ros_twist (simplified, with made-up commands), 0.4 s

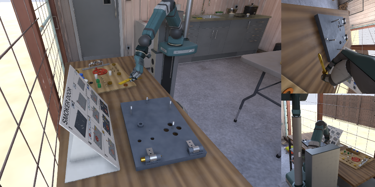R 494 -542 103, -22 -54 -81, 97 -8 -21, 3, tips 16 34 124, 16 59 125, 7 45 63. Base. Camera 1384 -810 581, -79 30 -53, 34 94 1

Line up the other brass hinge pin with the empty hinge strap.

twist: {linear: {x: 0.000, y: 0.000, z: 0.000}, angular: {x: 0.00, y: 0.00, z: 0.00}}
gripper: {position: 0.000}
thumb: {thumb_x: 0.000, thumb_y: 0.000, thumb_z: 0.000}
index: {index_x: 0.000, index_y: 0.000, index_z: 0.000}
middle: {middle_x: 0.000, middle_y: 0.000, middle_z: 0.000}
cmd_vel: {linear: {x: 0.130, y: 0.000}, angular: {z: 0.003}}
